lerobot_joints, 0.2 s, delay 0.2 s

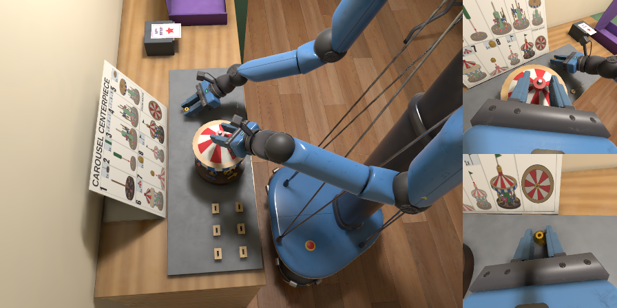R joints 12 5 57 68 -23 99, 587 -244 34, 81 19 -55, 23 -97 0, 27. L joints -25 -10 106 21 -43 155, 480 -35 205, 62 -56 -55, -67 -74 0, 40. Torso joints 831. Base. Camera 515 499 1090, -6 -46 -88, -100 8 3
{"right_j1.pos": 12.3, "right_j2.pos": 5.2, "right_j3.pos": 57.4, "right_j4.pos": 68.1, "right_j5.pos": -23.0, "right_j6.pos": 98.5, "right_grip.pos": 29, "left_j1.pos": -25.4, "left_j2.pos": -10.4, "left_j3.pos": 106.4, "left_j4.pos": 21.0, "left_j5.pos": -42.5, "left_j6.pos": 154.7, "left_grip.pos": 42, "t1.pos": 830.6, "forward.pos": 0.0, "left.pos": 0.0, "turn_left.pos": 0.0}

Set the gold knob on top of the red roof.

{"right_j1.pos": 11.9, "right_j2.pos": 2.6, "right_j3.pos": 64.4, "right_j4.pos": 58.9, "right_j5.pos": -24.6, "right_j6.pos": 108.7, "right_grip.pos": 0, "left_j1.pos": -23.7, "left_j2.pos": -13.4, "left_j3.pos": 111.4, "left_j4.pos": 22.2, "left_j5.pos": -44.9, "left_j6.pos": 153.3, "left_grip.pos": 46, "t1.pos": 830.7, "forward.pos": -0.2, "left.pos": 0.2, "turn_left.pos": 0.0}
